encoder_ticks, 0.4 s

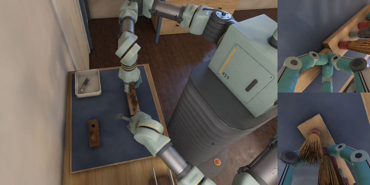R joints 91 56 -97 121 -122 102 107, 406 -260 59, -5 1 -100, -28 96 3, 10, tips 0 -11 146, 13 8 146, -12 7 147. L joints 74 17 -84 94 -107 72 -54, 448 -104 39, -14 -57 -81, -23 -78 58, 3, tips 0 13 147, 7 3 141, -7 4 141. Torso joints 318. Base. Camera 627 188 756, -29 -48 -83, -89 45 5
3089,2680,942,3419,665,3212,3260,10,0,-11,146,13,8,146,-12,7,147,2890,2238,1096,3120,829,2870,1434,3,0,13,147,7,3,141,-7,4,141,318,0,0,2048

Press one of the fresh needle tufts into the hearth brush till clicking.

3059,2682,935,3430,630,3184,3286,0,0,4,138,-8,-3,133,11,-4,133,2881,2234,1087,3109,825,2868,1430,1,0,8,145,5,-7,144,-5,-7,144,317,0,0,2048
